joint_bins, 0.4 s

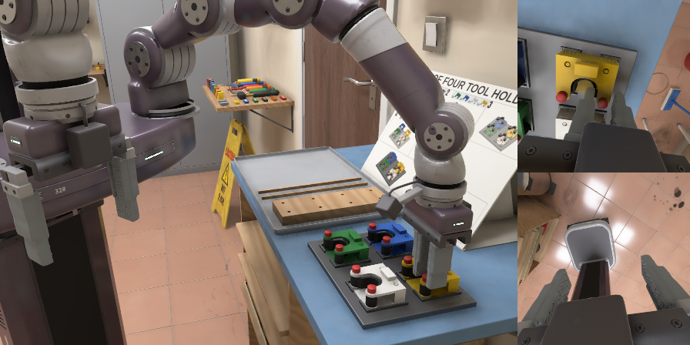R joints -7 -7 25 125 0 36 7, 312 -159 229, 0 0 -100, 0 -100 0, 94. L joints 3 58 16 63 0 42 46, 571 218 50, 1 0 -100, 76 -65 1, 24. Torso joints 782. Base. Camera 706 -377 444, -56 74 -37, 81 59 -4

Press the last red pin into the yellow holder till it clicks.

128 128 128 128 128 128 128 255 128 120 128 133 128 132 128 66 128 128 128 128
